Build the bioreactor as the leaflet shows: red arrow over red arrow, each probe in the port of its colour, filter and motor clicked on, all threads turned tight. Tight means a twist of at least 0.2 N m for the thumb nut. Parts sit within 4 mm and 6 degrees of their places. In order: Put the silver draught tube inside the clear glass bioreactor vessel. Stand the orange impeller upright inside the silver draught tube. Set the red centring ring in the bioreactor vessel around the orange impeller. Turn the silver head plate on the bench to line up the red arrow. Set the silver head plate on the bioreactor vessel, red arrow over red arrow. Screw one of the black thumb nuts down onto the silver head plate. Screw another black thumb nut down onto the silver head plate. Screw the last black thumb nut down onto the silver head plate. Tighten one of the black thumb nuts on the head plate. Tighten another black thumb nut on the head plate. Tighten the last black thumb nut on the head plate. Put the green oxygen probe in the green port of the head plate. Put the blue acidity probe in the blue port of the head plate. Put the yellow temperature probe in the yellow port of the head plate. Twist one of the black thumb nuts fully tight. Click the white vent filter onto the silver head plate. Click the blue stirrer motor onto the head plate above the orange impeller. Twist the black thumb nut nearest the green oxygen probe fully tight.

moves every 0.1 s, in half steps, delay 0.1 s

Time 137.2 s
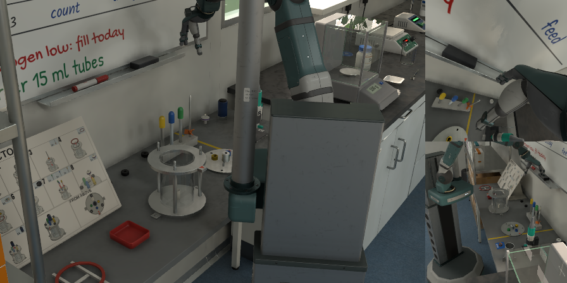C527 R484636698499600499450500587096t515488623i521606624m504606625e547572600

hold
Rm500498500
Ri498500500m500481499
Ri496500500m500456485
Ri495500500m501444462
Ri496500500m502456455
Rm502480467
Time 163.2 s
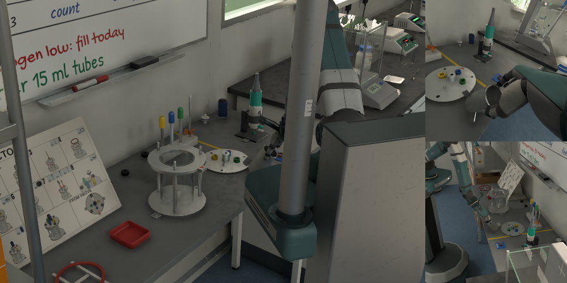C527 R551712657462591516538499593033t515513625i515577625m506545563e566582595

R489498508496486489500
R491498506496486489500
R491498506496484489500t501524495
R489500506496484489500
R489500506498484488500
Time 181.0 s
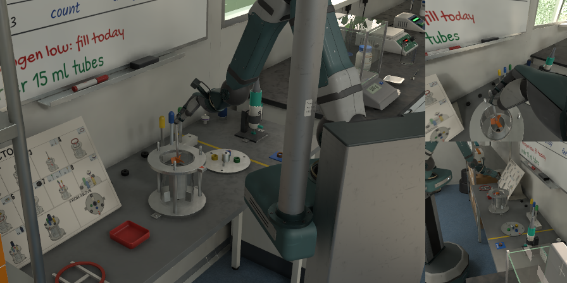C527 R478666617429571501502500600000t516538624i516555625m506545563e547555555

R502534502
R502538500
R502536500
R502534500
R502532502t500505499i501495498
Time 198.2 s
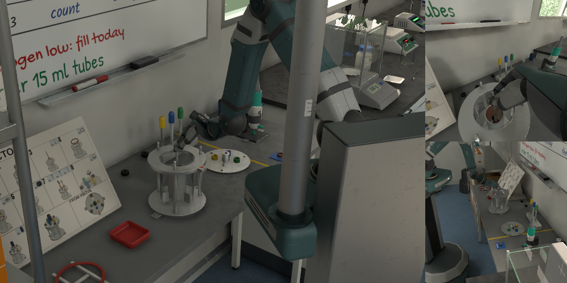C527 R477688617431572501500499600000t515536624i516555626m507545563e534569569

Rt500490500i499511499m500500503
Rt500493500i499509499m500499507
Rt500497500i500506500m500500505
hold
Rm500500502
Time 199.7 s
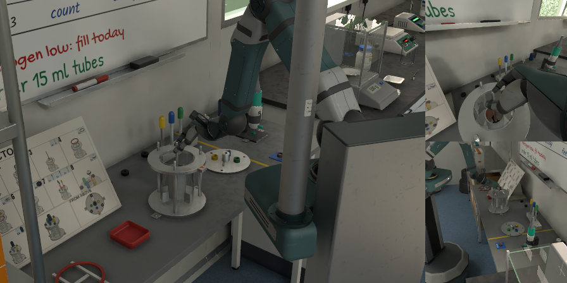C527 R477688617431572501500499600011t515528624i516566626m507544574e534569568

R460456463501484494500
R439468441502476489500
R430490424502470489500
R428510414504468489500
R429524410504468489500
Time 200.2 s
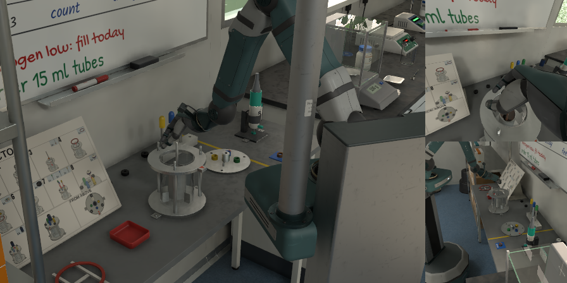C527 R467680607436576492484497599011t515528624i516566625m507544574e535563559

R433532409504468489500
R439536408504468489500
R445540407504470489500
R448544404504470489500
R452546403504470491500
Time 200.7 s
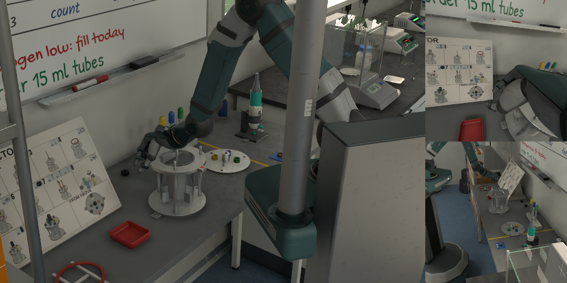C527 R451688584448583479458497591011t515528624i516566625m507544574e524567553

R456548403506470491500
R458548402506470491500
R462550402506470491500
R468552400506470491500
R472554400507470493500
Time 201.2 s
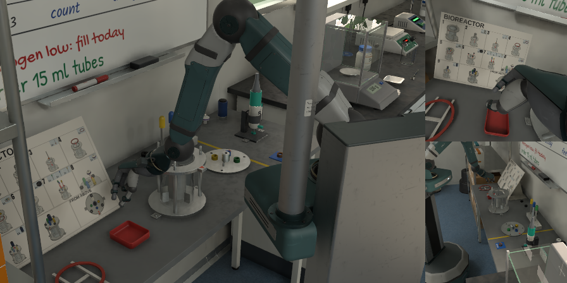C527 R441701560463588471435497576011t515528624i516566625m507544574e512575545

R476554401507470493500
R480556402507472493500
R484556401507472493500
R489558402505472493500
R494558407505474495500
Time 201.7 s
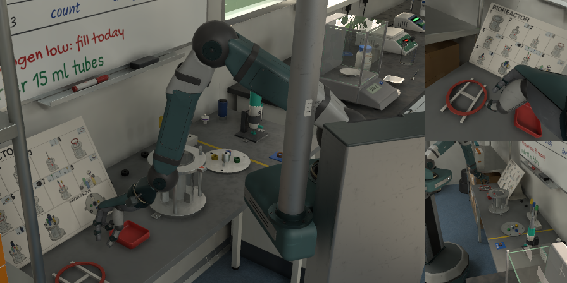C527 R435716535477592469417499556011t515528624i516566626m507544574e502586534

R498552429504480497500
R500540451504486497500
R501522475
R502508489
hold
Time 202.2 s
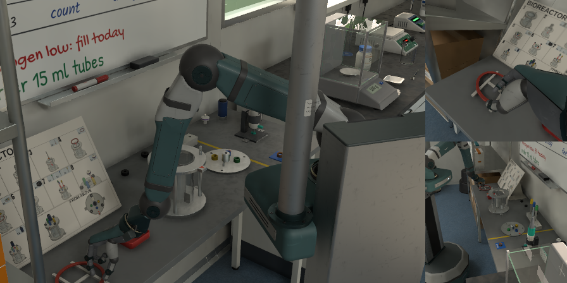C527 R435727520486594469409500542011t515528624i516566625m507544574e496595526

hold
R500510500
R500522500
R498530500500500500500
R500530500
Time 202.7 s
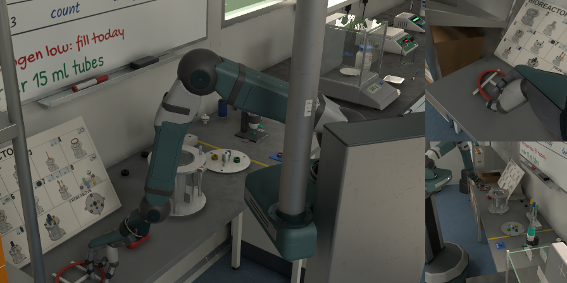C527 R435730519485594469409500542011t515528624i516566625m507544574e495597526

R500520500
hold
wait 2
Rt500504500i500495500
hold
Rt500504500i500495500
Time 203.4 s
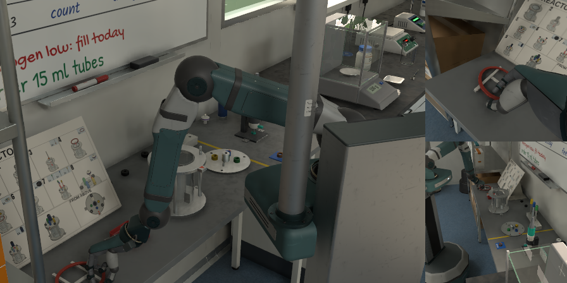C527 R435734519486594469409500542011t515529624i516565626m507544574e494601526

Rt500504500i500494500
hold
Rt500503500i501494500
Rt500504500i501494500
Ri501494499
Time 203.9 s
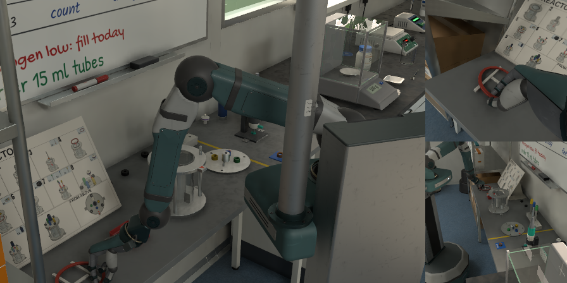C527 R435734519486594469409500542001t516535624i516557626m507544574e494601526

Rt499500500i500497499
Rt500504498i501494497m500499499
Rt500509497i501491497m500500497
Rt501511496i502490496
Rm500500497
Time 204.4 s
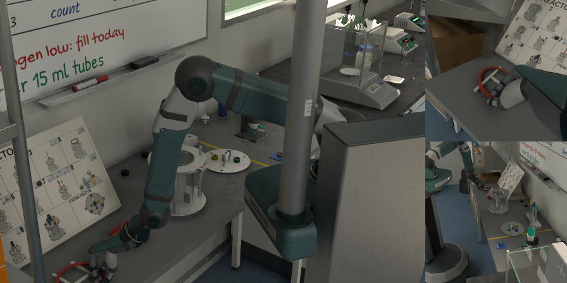C527 R435734519486594469409500542000t515535624i516554625m507544573e494601526

Rm500500497
Rm500500497
Rm500500497
hold
R502486500m500500497
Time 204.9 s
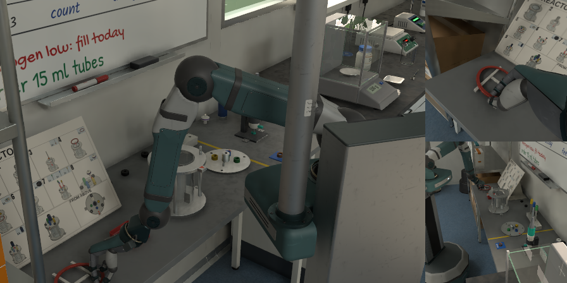C527 R435734519485594469409500542000t515536624i517554625m507544568e494601526

R502464502
R505436507500502500500
R509414516500504500500m500500497
R516400529500506500500
R522398540500510498500
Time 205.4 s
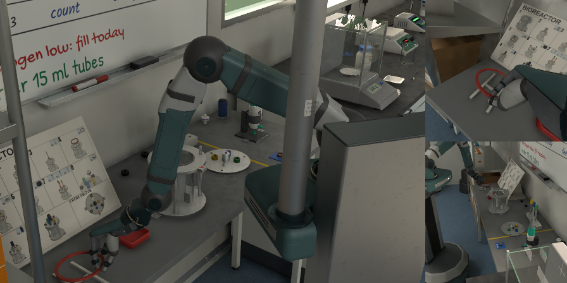C527 R436720521485594469410500544000t515537623i517554625m507544564e499590527

R529402551500512498500
R534410560500514498500
R538418568500516498500
R541422573500518498500
R544428579500520498500t502509498m500501499
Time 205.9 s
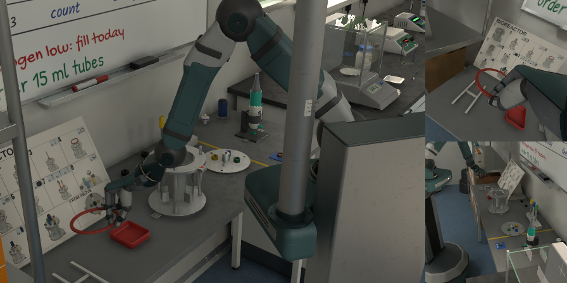C527 R443698534482594470415501553000t515537623i517554625m507544563e515569533

R545434583500522498500
R548440586500522498500
R549444590500524498500
R551448594500524498500
R552452596500526498500
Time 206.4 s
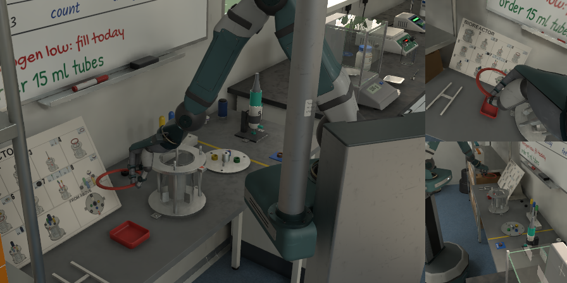C527 R456680557477594473428503570000t516536624i517554625m507545562e533557538

R554458597499526496500
R554464599497528496500
R555472601500528498500
R557482603500528498500
R558498605500528498500
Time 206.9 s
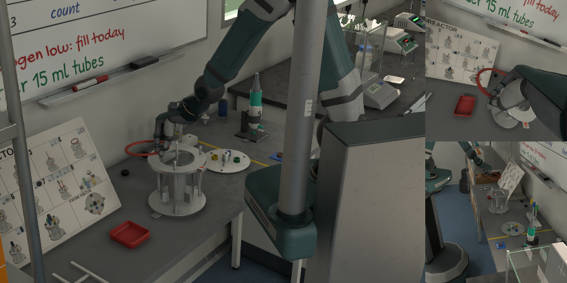C527 R469671580473594478447505584000t516537624i517554625m507545562e546551541

R557516603498528498500
R551542594500526498500
R540568576500520500500
R529582551500512500500
R516576527500506500500
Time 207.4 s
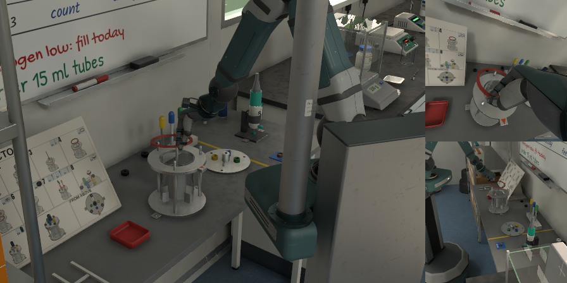C527 R481680602470594482466507594000t516537624i517554625m507545562e545554551

R509552513
R505524505
hold
R502500502500500500500t502510497i501490497
hold
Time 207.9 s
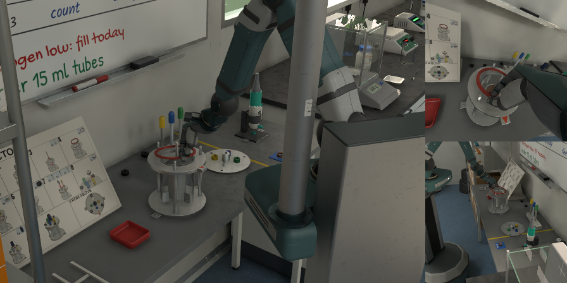C527 R482689604470594483467507594000t516537624i517554625m507545562e539560559

R501506504
R506516509500502500500
R506522511
R505520505500502500500
R504516497
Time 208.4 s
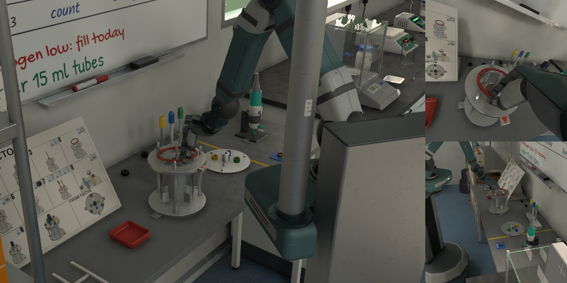C527 R483692606470594483468507595000t516537624i516554626m507545562e538562561

R505508493
R505504493
hold
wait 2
Rt501504499i501494498
Rt500499500i500499500
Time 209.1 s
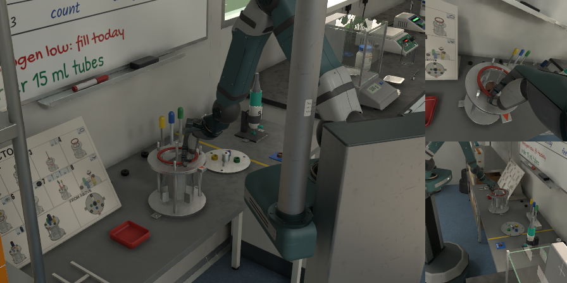C527 R483694605469594483469507595000t516538624i516555626m507545562e537563562

Rt500498500i500502500
Rt500496500i500504500
Rt500492500i499510499m500500502
Rt499495500i499508498m500497504
Ri499505498m500500506
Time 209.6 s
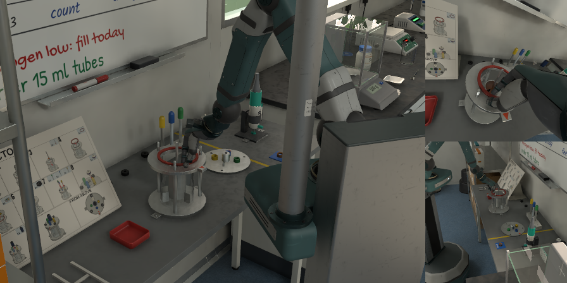C527 R484694604470594483468507595006t516532624i516562626m507545563e537563562

Ri500500499m500498506
Ri500498500m499500507
Ri500498501
Rm499501504
hold
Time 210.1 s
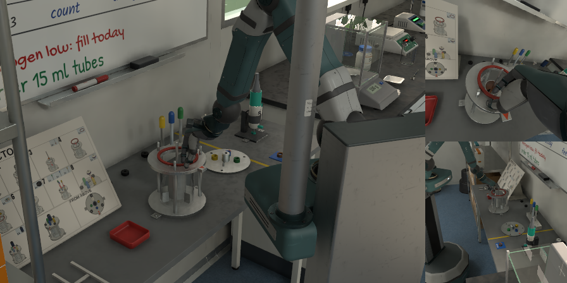C527 R484694604470594483468507595008t515531624i515564625m506543572e537563562

hold
R502478508500502502500m500500501
R506460519500506502500
R513458546503512505500
R521474573504518507500
R522490591504522507500
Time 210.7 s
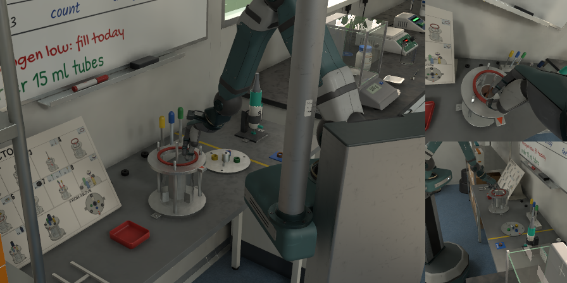C527 R485688609467593485472506596008t515531624i515563626m506543574e541560560

R525502593504522507500
R526514589506520509500
R526524578505518507500
R519530555503512505500
R510530529
